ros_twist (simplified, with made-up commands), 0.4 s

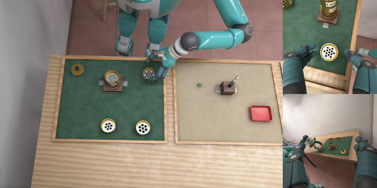R 250 -360 314, 72 69 -7, 63 -70 -33, 126, tips 0 -75 146, 12 74 147, -12 74 147. L 418 132 62, 26 -52 -81, -90 -43 -1, 72, tips 0 45 145, 12 -44 147, -12 -44 147. Base. Camera 928 184 1122, -34 -5 -94, -25 97 3

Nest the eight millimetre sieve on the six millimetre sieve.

right_twist: {linear: {x: 0.000, y: 0.000, z: 0.000}, angular: {x: 0.00, y: 0.00, z: 0.00}}
right_gripper: {position: 0.126}
right_thumb: {thumb_x: 0.000, thumb_y: 0.000, thumb_z: 0.000}
right_index: {index_x: 0.000, index_y: 0.000, index_z: 0.000}
right_middle: {middle_x: 0.000, middle_y: 0.000, middle_z: 0.000}
left_twist: {linear: {x: -0.001, y: 0.006, z: -0.047}, angular: {x: 0.00, y: 0.00, z: 0.00}}
left_gripper: {position: 0.063}
left_thumb: {thumb_x: 0.000, thumb_y: -0.011, thumb_z: 0.000}
left_index: {index_x: 0.000, index_y: 0.009, index_z: 0.000}
left_middle: {middle_x: 0.000, middle_y: 0.011, middle_z: 0.000}
cmd_vel: {linear: {x: 0.000, y: 0.000}, angular: {z: 0.000}}
